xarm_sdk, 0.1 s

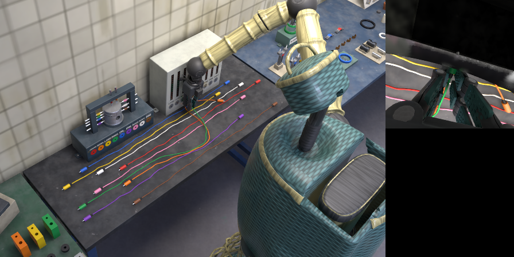R 700 -194 877, 10 0 -100, -3 -100 0, 12. Base. Camera -266 881 2312, 44 -51 -74, -70 -71 7
arm.set_servo_cartesian([699.5, -194.2, 877.2, -179.8, -5.5, -2.0])
arm.set_gripper_position(93)
base.move(0.0, 0.0, 0.0)

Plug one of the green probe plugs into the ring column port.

arm.set_servo_cartesian([710.0, -194.9, 881.0, -179.8, -9.5, -2.0])
arm.set_gripper_position(49)
base.move(0.2, 0.0, 0.0)
